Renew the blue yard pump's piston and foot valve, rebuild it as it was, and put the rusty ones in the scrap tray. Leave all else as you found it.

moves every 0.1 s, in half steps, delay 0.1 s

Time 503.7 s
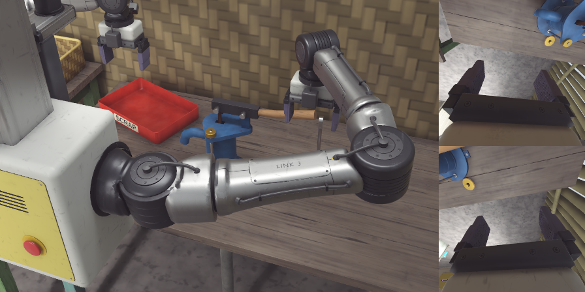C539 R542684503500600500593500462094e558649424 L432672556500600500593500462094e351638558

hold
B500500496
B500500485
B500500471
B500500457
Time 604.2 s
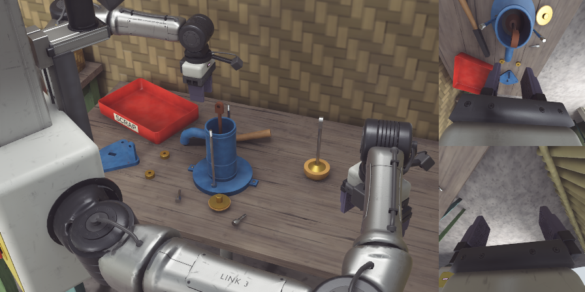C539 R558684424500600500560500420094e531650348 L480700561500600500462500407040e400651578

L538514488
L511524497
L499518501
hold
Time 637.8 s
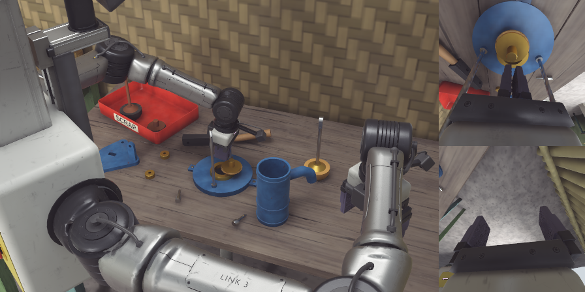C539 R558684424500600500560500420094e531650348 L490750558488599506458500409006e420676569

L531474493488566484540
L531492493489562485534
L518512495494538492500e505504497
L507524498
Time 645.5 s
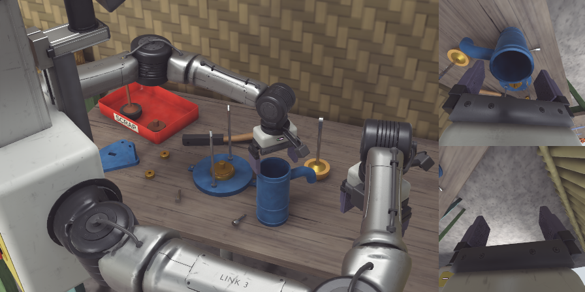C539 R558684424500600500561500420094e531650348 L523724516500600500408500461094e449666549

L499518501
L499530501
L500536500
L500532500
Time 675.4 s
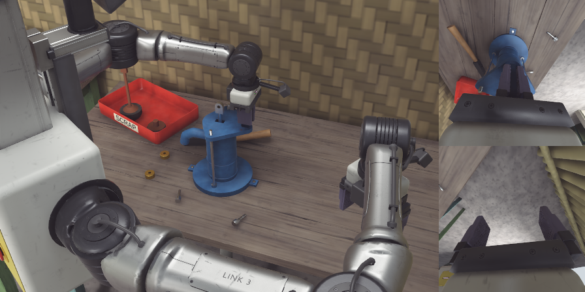C539 R558684426500600500562500421094e532650350 L507716551500600500462500407010e427664567

Le501496499
hold
hold
L499502501500502500516
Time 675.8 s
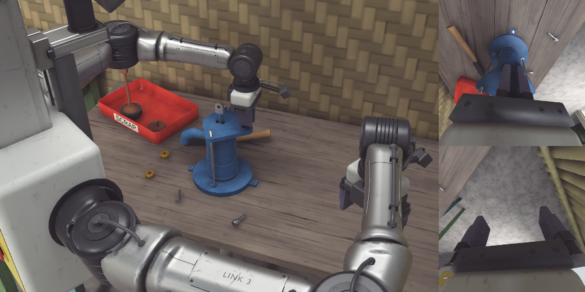C539 R558684426500600500562500421094e532650350 L507717551500600500463500407010e427664566

hold
hold
hold
L500500500
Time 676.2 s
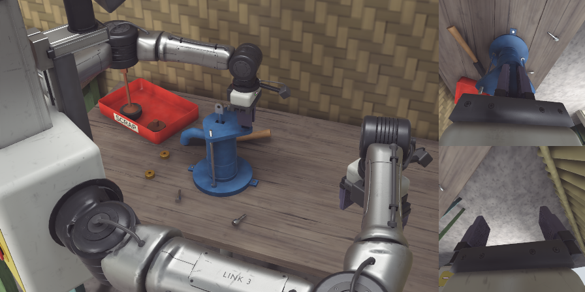C539 R558684426500600500562500421094e532650350 L507717551500600500462500408018e427664567

hold
hold
hold
L500488500
L500474500
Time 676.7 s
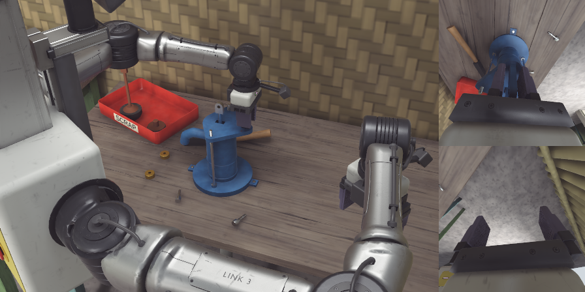C539 R558684426500600500562500421094e532650350 L507717551500600500462500408026e427664566

L500450500
L496430502500496500500
L473428516500480500500
L445440532500464500533e444466530
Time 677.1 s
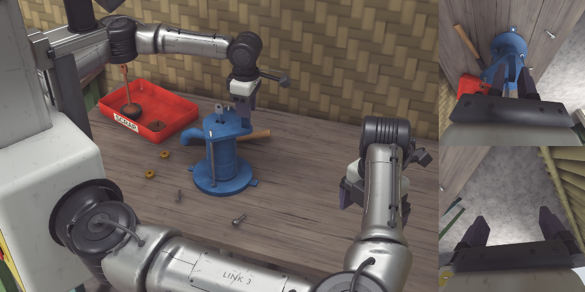C539 R558684426500600500562500421094e532650350 L506707551500600500463500407026e426659567

L416468546500456500500e419478540
L398494554500454500500e396496544
L391510556500454500500e393504539
L394516556500456500500e393506530
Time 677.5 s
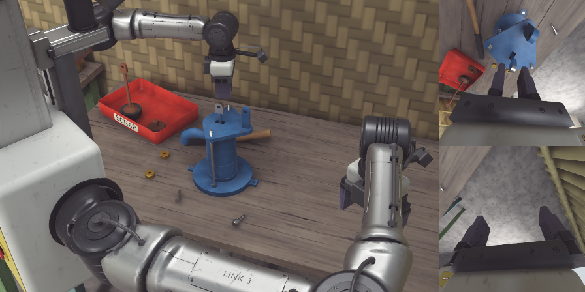C539 R558684426500600500562500421094e532650350 L490699560500600500493500400027e409655575

L397526556499456501500e391510523
L398536554499454501500
L405552550500450500500
L415570545500448500500
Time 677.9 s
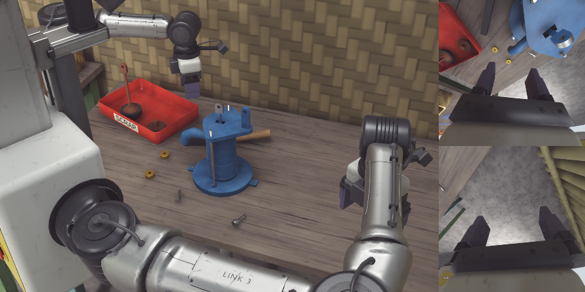C539 R558684426500600500562500421094e532650350 L467704572500600500527500404059e385657580

L429588538500448500500
L442600532500446500500
L456608522500448500500
L468614517500450500500e487532497
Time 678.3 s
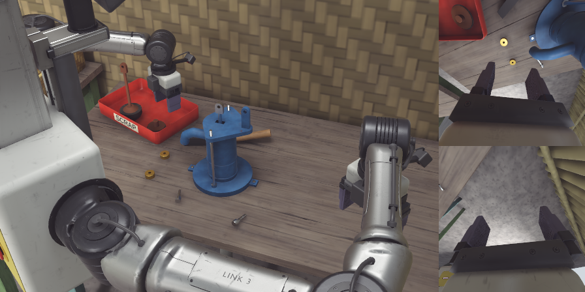C539 R558684426500600500562500421094e532650350 L450722581500600500563500423059e370664580

L479616511500452500500
L488612508500456500500
L492596503500466500500
L497578500501474501500
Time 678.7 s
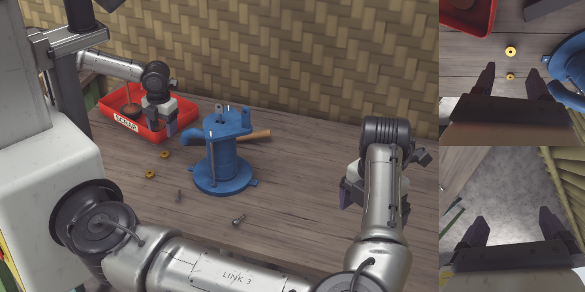C539 R558684426500600500562500421094e532650350 L445748583500600500587500451059e369673579

L500554500503484500500
L500534500
hold
L499504501
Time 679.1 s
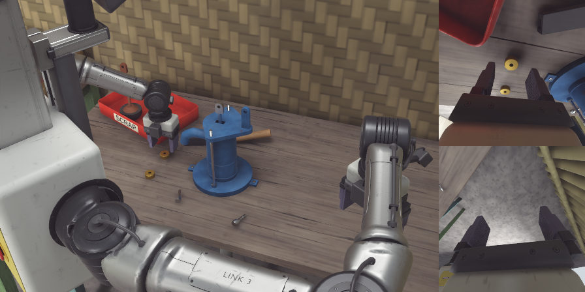C539 R558684426500600500562500421094e532650350 L445761583500600501593501462059e371679578

hold
hold
L501506499500500500487
L500514500
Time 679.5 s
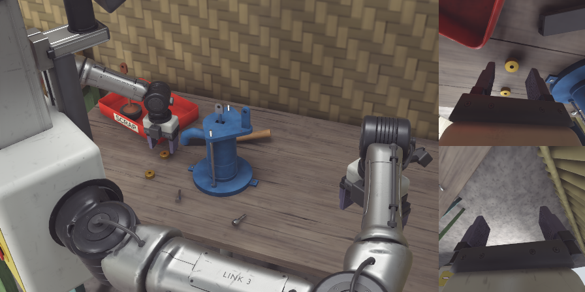C539 R558684426500600500562500421094e532650350 L445761584500600501593501462059e371679578

L500526500
L500534500
L501530499
L500520500
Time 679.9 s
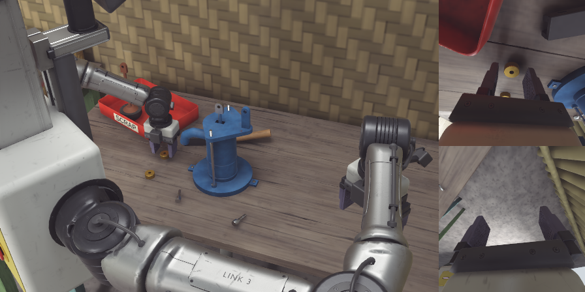C539 R558684426500600500562500421094e532650350 L445767584500600501593501462046e373682578

hold
hold
L500500500499500499473
hold
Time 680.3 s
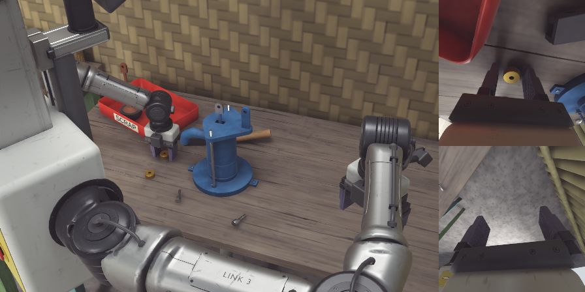C539 R558684426500600500562500421094e532650350 L445769584500600501592501462046e374683578

hold
hold
hold
hold
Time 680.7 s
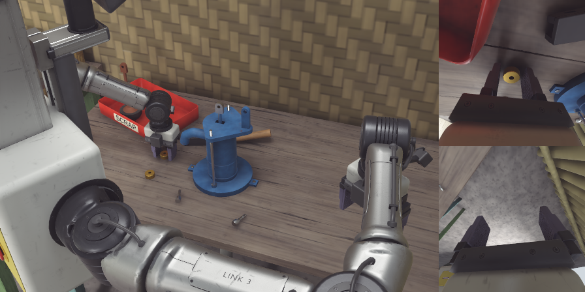C539 R558684426500600500562500421094e532650350 L445769583500600500593500462036e373683578

hold
hold
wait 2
L500488500
L500470500500496500500e496480504
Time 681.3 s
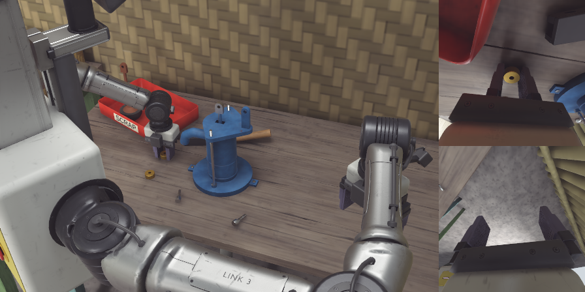C539 R558684426500600500562500421094e532650350 L445769583500600500593500462029e373683578

L501446501500482500500
L504424501500468500500
L510404498499452501500
L520386496499440501500
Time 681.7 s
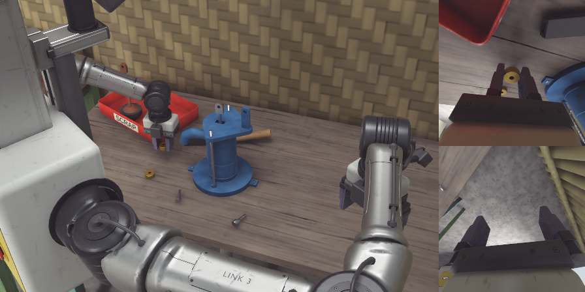C539 R558684426500600500562500421094e532650350 L445758584500600500597500474029e371678579

L536382492500434500500e507458507
L552386490500430500500e529460507
L570398485500428500500e554470505
L585410482500428500500e575474503
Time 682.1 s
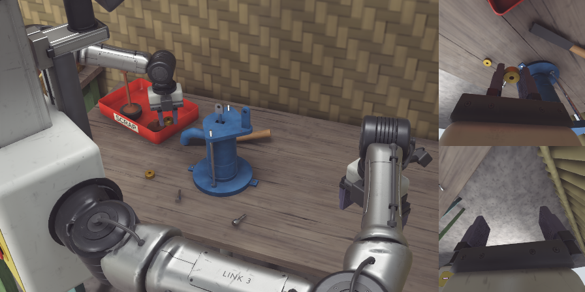C539 R558684426500600500562500421094e532650350 L452733582500600500597500523029e372669580

L599428479500432500500
L609440477500436500500
L613450475500438500500
L610458475500438500500
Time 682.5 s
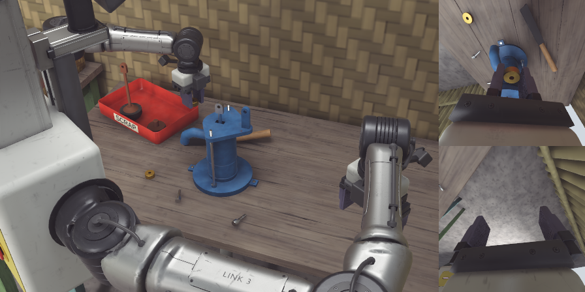C539 R558684426500600500562500421094e532650350 L473716578499600500573500569029e392665579

L592474480500446500500
L570490485501456499500
L536510492501474499500e536496487
L510522498500490500500e512504495
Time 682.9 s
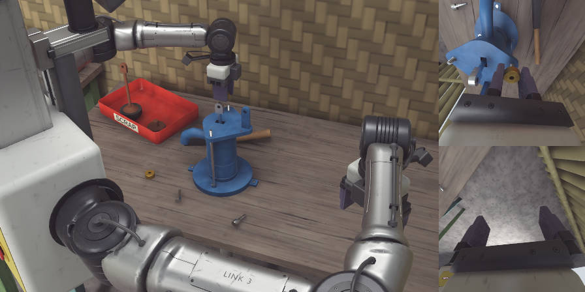C539 R558684426500600500562500421094e532650350 L494710573499600500539501592029e412663574

L499516501
hold
hold
hold
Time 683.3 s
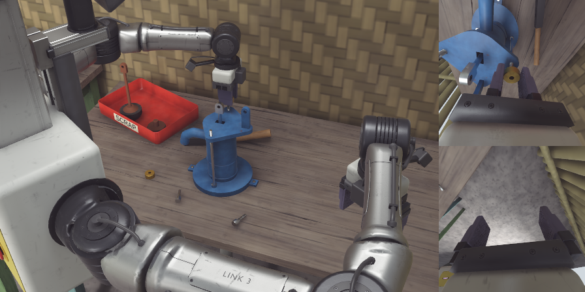C539 R558684426500600500562500421094e532650350 L495713573499600500535501594029e414664573

hold
hold
L499500499
hold
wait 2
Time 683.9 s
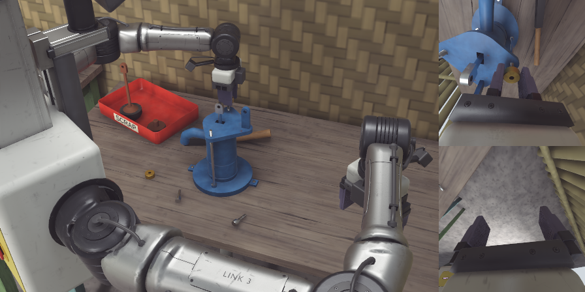C539 R558684426500600500562500421094e532650350 L495713573499600500535501594029e413664573

L500506500
L500514500501500499500
L500520500
L500520500
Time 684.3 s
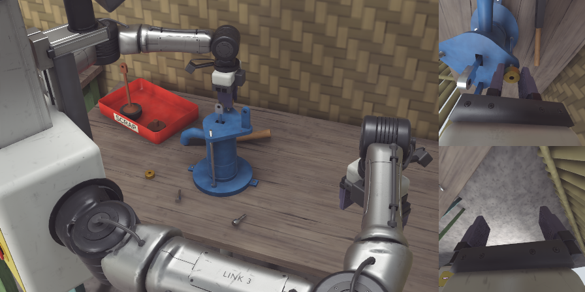C539 R558684426500600500562500421094e532650350 L495715573500600500535500594029e413665573

L500518500
L500516500
hold
hold
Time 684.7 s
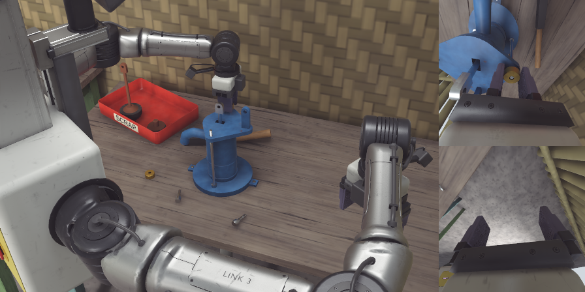C539 R558684426500600500562500421094e532650350 L495719573500600500535500594029e413667573

L500504500500550500500
L500504500500598500500e503496500
L501504501500616500500
L501504501500618500500
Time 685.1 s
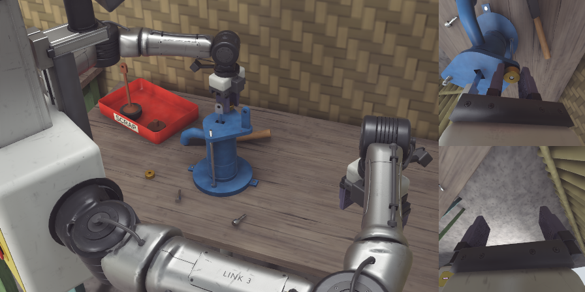C539 R558684426500600500562500421094e532650350 L495719573500600500574500568029e413666573

L500504500500618500500
L500504500500618500500e503498500
L500504500500618500500
L500502500500616500500
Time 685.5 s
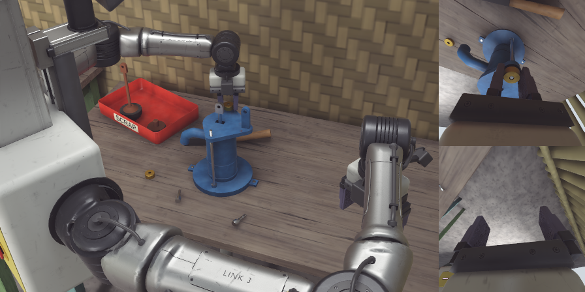C539 R558684426500600500562500421094e532650350 L495719573500600500599500485029e414666573

L500502500500618500500e503496500
L500502500500618500500
L500502500500618500500
L500502500500616500500e500498500
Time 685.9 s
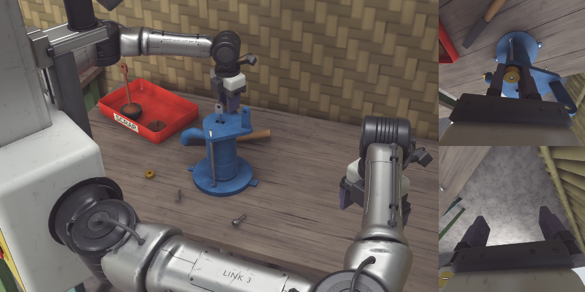C539 R558684426500600500562500421094e532650350 L495719573500600500551500414029e414665573

L500500500500616500500
L499500499500618500500
L499500499500616500500e500498500
L499500499500616500500
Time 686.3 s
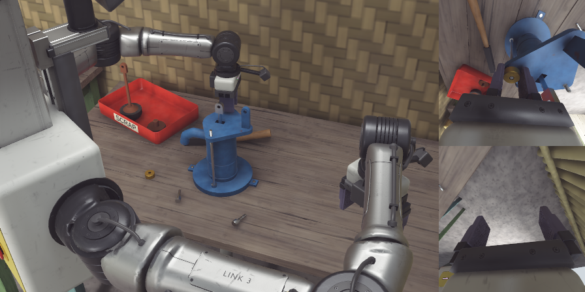C539 R558684426500600500562500421094e532650350 L495719573500600500466500406029e414665573

L499500499500618500500e500496500
L499500499500618500500
L499500499500616500500
L497500500500616500500e501498501
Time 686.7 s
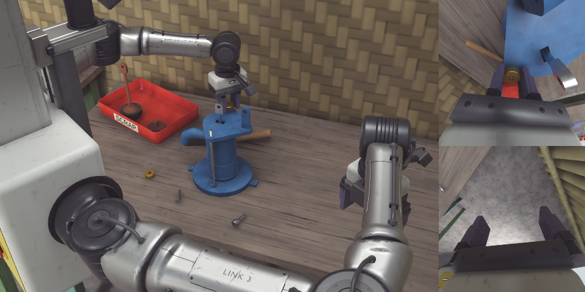C539 R558684426500600500562500421094e532649350 L495719572500600500405500467029e414665573

L499500501500616500500
L499500501500616500500e500496500
L499500501500616500500
L499500501500618500500
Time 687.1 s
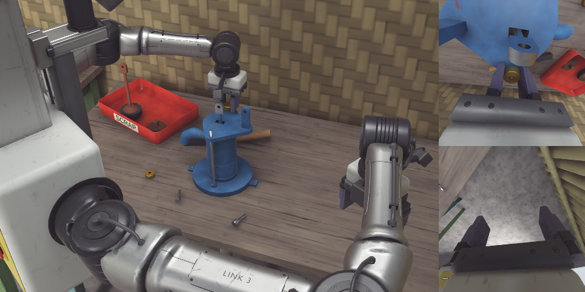C539 R558684426500600500562500421094e532650350 L495719572500600500414500552029e414665573

L499500501500618500500e499494501
L499500501500610500510
L499500501500568500508
L500500500500524500500
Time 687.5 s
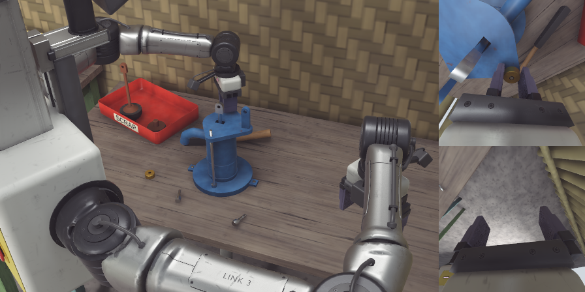C539 R558684426500600500562500421094e532651350 L495719573500600500480500598029e414664573

hold
hold
hold
L500500500500492500500
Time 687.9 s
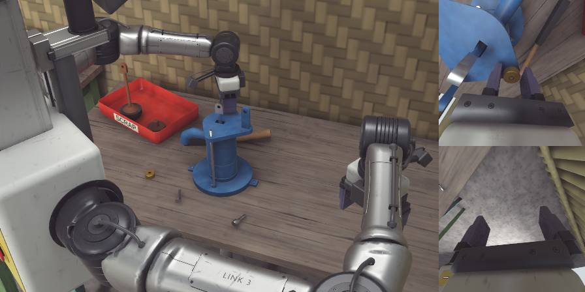C539 R558684426500600500562500421094e532651350 L495719573500600500484500599037e414664573

L500500500500450500500
L500500500500406500500
L501500499500388500500e501500499
L501502499500384500500
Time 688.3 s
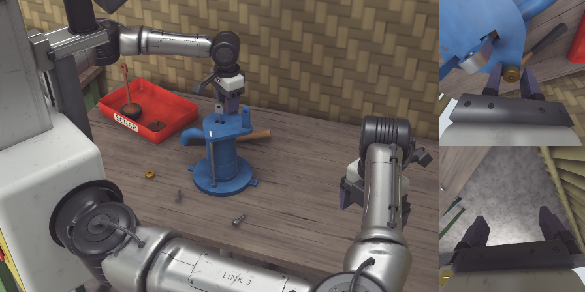C539 R558684426500600500562500421094e532651350 L495719573500600500440500580037e414665573

L503502500500384500500e504500498
L500502500500384500500
L500498500500384500500e503496500
L500500500500384500500
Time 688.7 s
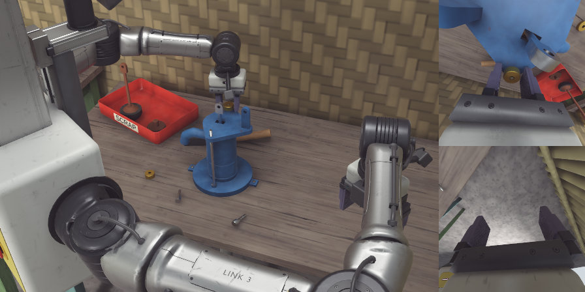C539 R558684426500600500562500421094e532649350 L495719572500600500400500505037e414665573

L501500501500384500500
L500500500500384500500e499498501
L500500500500382500500
L499498501500382500500
